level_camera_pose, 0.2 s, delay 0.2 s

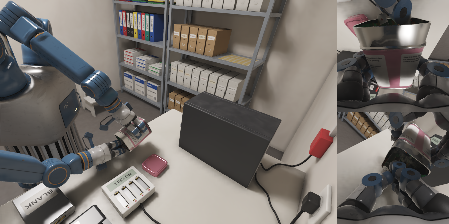R -159 475 483, 66 21 72, 62 -70 -36, 0, tips 0 -3 112, 17 3 117, -17 3 117. L -108 424 537, 50 86 9, -63 29 72, 67, tips 0 47 116, 15 -42 117, -15 -42 117. Camera 1426, 3 53 85, 100 -6 0
R460619371566521572562430464000t500500500i500500500m500500500 L473606384550586509437529572067t500500500i500500500m500500500

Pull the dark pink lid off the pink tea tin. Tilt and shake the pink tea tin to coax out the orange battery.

Rt500510492i499489492m501489492 L473606385549587508436529571052t500478495i500519495m500519495
